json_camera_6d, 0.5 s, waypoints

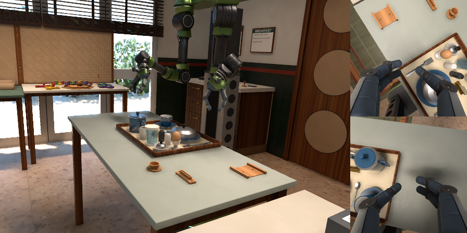R -244 -163 1715, -35 93 -10, -71 -19 68, 30, tips 0 -24 145, 12 23 147, -12 23 147. L 189 -42 1298, -9 99 -14, -99 -8 10, 28, tips 0 23 146, 12 -22 146, -12 -22 147. Base. Camera 448, 5 -97 -23
{"right": {"position": [-0.244, -0.163, 1.715], "rotation": [-0.611, -0.305, -0.731, -0.711, -0.194, 0.676], "gripper": 0.030, "thumb": [0.000, -0.024, 0.145], "index": [0.012, 0.023, 0.147], "middle": [-0.012, 0.023, 0.147]}, "left": {"position": [0.189, -0.042, 1.298], "rotation": [-0.085, -0.144, -0.986, -0.992, -0.080, 0.097], "gripper": 0.028, "thumb": [0.000, 0.023, 0.146], "index": [0.012, -0.022, 0.146], "middle": [-0.012, -0.022, 0.147]}, "base": [0.000, 0.000, 0.000]}

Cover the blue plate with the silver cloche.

{"right": {"position": [-0.244, -0.163, 1.715], "rotation": [-0.611, -0.303, -0.731, -0.711, -0.196, 0.675], "gripper": 0.030, "thumb": [0.000, -0.023, 0.145], "index": [0.012, 0.023, 0.147], "middle": [-0.012, 0.023, 0.147]}, "left": {"position": [0.259, -0.056, 1.301], "rotation": [0.023, -0.213, -0.977, -0.999, -0.048, -0.013], "gripper": 0.029, "thumb": [0.000, 0.024, 0.145], "index": [0.012, -0.023, 0.146], "middle": [-0.012, -0.023, 0.147]}, "base": [0.000, 0.000, 0.000]}
